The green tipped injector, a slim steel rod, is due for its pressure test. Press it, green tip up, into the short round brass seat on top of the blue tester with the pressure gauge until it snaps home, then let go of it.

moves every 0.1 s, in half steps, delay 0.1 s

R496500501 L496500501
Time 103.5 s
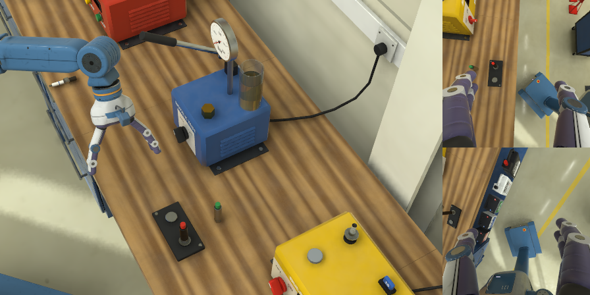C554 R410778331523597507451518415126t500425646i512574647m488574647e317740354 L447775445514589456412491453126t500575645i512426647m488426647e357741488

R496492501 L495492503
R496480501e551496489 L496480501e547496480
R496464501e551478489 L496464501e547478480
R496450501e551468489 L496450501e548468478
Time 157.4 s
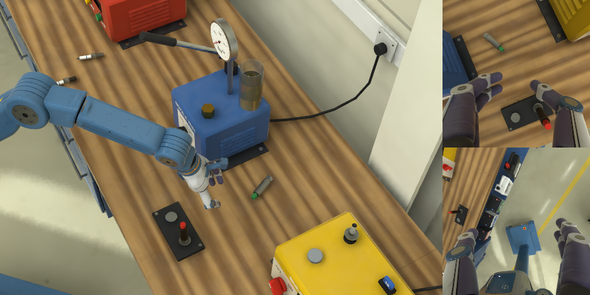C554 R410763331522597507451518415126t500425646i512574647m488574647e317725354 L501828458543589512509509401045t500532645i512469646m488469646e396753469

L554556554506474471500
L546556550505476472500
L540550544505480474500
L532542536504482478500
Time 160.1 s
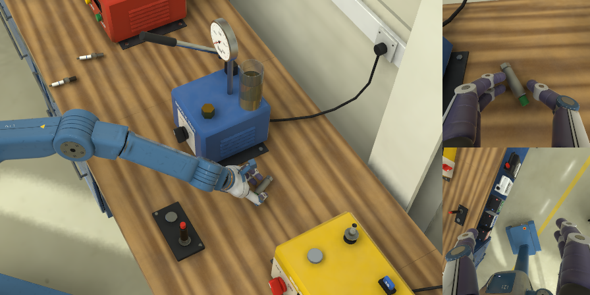C554 R410763331522597507450518415126t500425646i512574647m488574647e317725354 L528855477562572530538506408036t500527645i512474647m488474647e411782470

L484500506
L484498506502500501500
hold
hold
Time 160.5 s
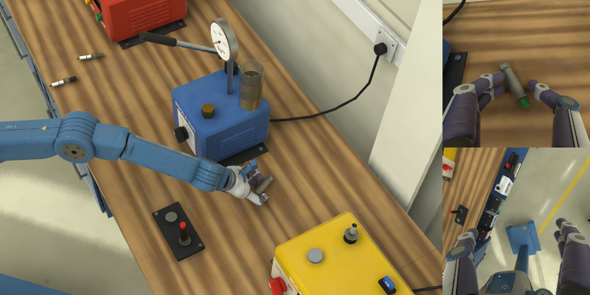C554 R410763331522597507451518415126t500425646i512574647m488574647e317725354 L528855477562572530537507408038t500528645i512473647m488473647e412785469

Lt500494500i500506500m500506500
Lt500488500i500512500m500512500
Lt500488500i500512500m500512500
Lt500497499i500503499m500503499
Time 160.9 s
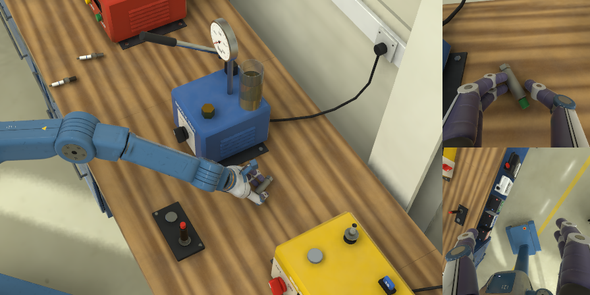C554 R410763331522597507450518415126t500425646i512574647m488574647e317725354 L528855477562572530537507407023t500520646i512479647m488480647e412785469

Lt500498498i500502498m500501498
Lt500498498m500501498
Lt500494499i500505499m500505499
Li500506499
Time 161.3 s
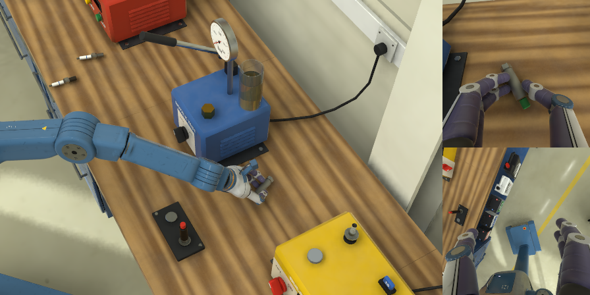C554 R410763331522597507450518415126t500425646i512574647m488574647e317725354 L528855477562572530537507408018t500517644i512482646m488483645e412785469

hold
Lm500504499
Lm500505499
hold
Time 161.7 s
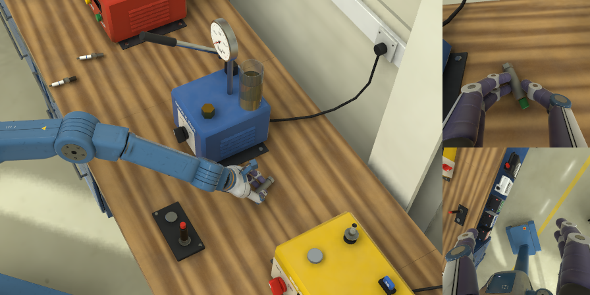C554 R410763331522597507451518415126t500425646i512574647m488574647e317725354 L528855477562572530537507408015t500516645i512484646m488484646e412784469

Lt500495498
L478500506
L474498505500500500500
L468498504499502502500
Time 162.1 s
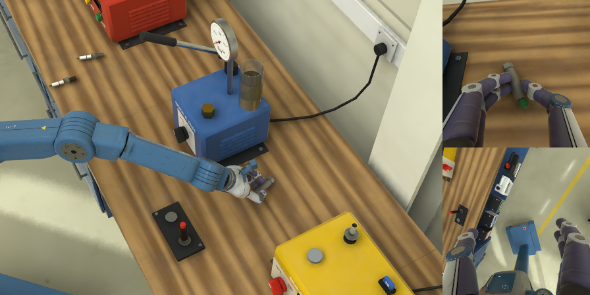C554 R410763331522597507450518415126t500425646i512574647m488574647e317725354 L528855477562572530537506407014t500515645i512485646m488485646e412784470

L460498502499504502500
L452500499497504503500t500497499i500502500m500506498
L447500498496506505500
L445500497498506508500
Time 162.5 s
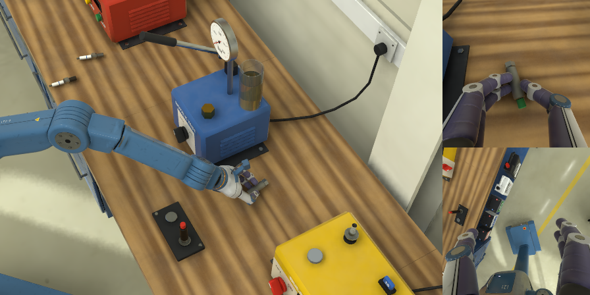C554 R410763331522597507451518415126t500425646i512574647m488574647e317725354 L521855476561575526533505406012t500515644i512486645m488485646e409774472

L441500496498508508500
L443500497498508508500
L443500497498506508500
L445500497498506508500
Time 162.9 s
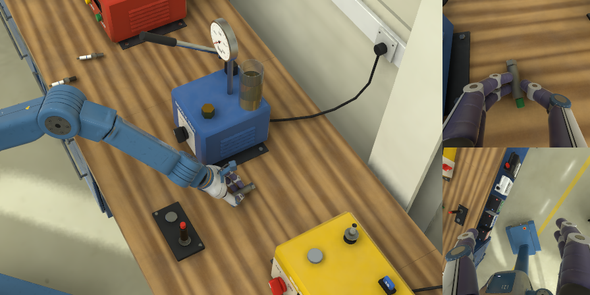C554 R410763331522597507450518415126t500425646i512574647m488574647e317725354 L511856474559578521528505404012t500515644i512486646m488485646e405766474

L445500497498508508500
L445500495497508510500m500507497
L445500495498506508500
L449500496498506508500
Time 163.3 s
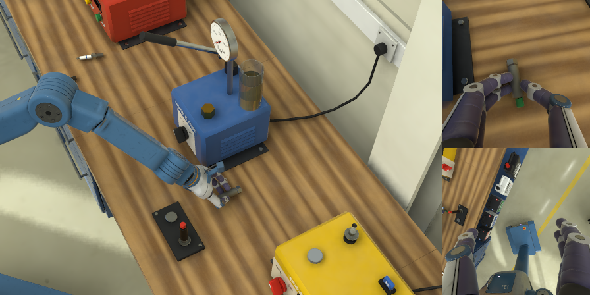C554 R410763331522597507451518415126t500425646i512574647m488574647e317725354 L502855472556581516521505402012t500515644i512486646m488485646e401759477

L457500499498504506500
L468502502499504504500
L478502504
L484502504499500502500
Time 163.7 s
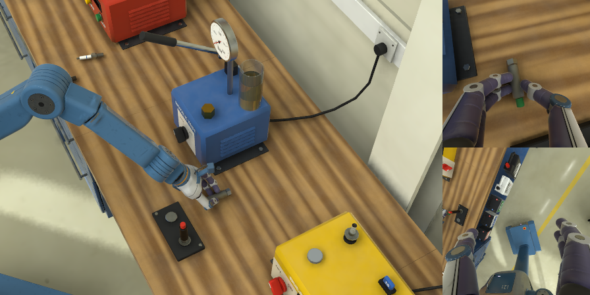C554 R410763331522597507451518415126t500425646i512574647m488574647e317725354 L495855471554583513518504402012t500515644i512486646m488486646e398755479

hold
L491504504
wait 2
L493502504t500498500i500501500m500503499
L493500504t500501500i500501500m500501500
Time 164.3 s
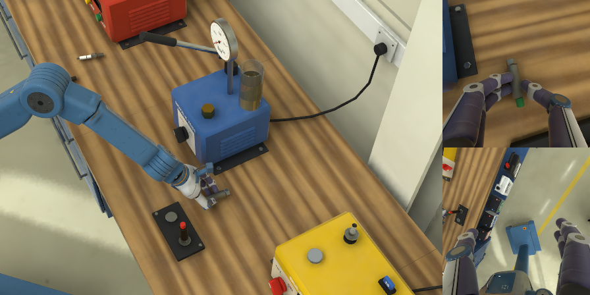C554 R410763331522597507451518415126t500425646i512574647m488574647e317725354 L495855471553584513518504402012t500515644i512486646m488486646e398754480

L493498504t500502500i500498500m500498500
Lt500504500i500495500m500496500
Lt500511500i500488500m500488500
Lt500512501i500488501
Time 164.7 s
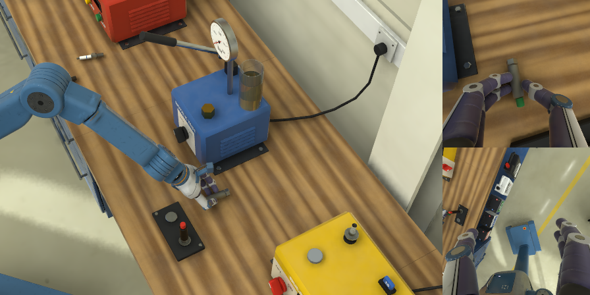C554 R410763331522597507450518415126t500425646i512574647m488574647e317725354 L495855471553584513518504402016t500518645i512485646m488484646e398754480

L493494504t500508501m500491501
L493486504i500495501
L491470504t500501500
L489456503
